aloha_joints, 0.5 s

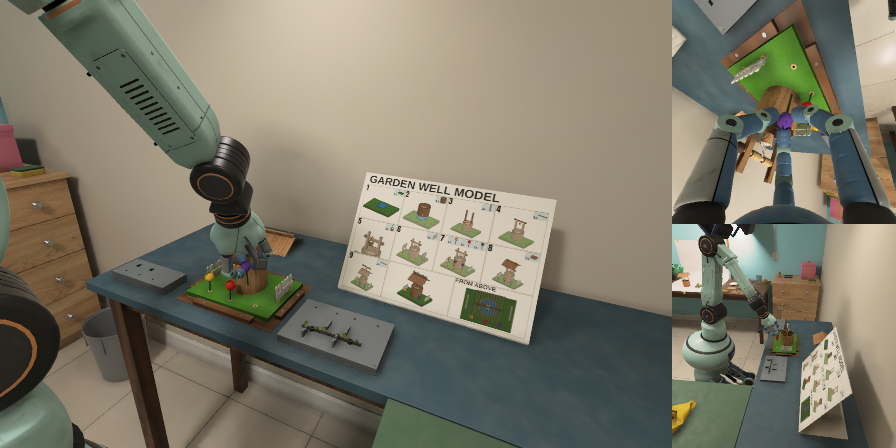R joints 18 -7 141 -122 -24 -6, 347 -34 117, 42 18 -89, -46 89 -3, 18, tips 0 -16 147, 15 9 147, -15 8 147. Torso joints 184. Base. Camera -148 -398 454, 87 31 -37, 35 -94 4
[0.306, -0.122, 2.468, -2.125, -0.425, -0.107, 0.12, 0.000, -0.016, 0.147, 0.015, 0.009, 0.147, -0.015, 0.008, 0.147, 0.184, 0.000, 0.000, 0.000]

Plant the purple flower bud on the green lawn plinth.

[0.342, -0.005, 2.477, -1.912, -0.394, -0.377, 0.11, 0.000, -0.015, 0.146, 0.014, 0.009, 0.146, -0.014, 0.008, 0.146, 0.184, 0.000, 0.000, 0.000]
